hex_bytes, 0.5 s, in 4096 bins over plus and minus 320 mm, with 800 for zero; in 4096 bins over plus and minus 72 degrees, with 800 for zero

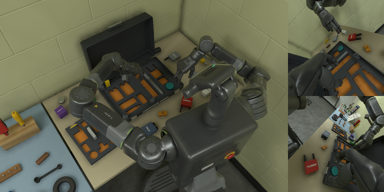R 217 1115 886, 0 100 0, -89 0 -45, 52, tips 15 13 124, 24 80 125, 6 80 125, -10 40 66, -21 39 60. L -50 1118 873, 0 100 0, -90 0 -44, 44, tips 15 -17 125, 24 -76 125, 6 -76 125, -10 -40 66, -22 -40 59. Base. Camera 1268, 0 82 57, 100 0 0

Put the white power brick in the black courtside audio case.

7FB8058018017FC8007438008008008008008008008008008008008008008008007FB8058038007FC8008BD80080080080080080080080080080080080080080080077A874758
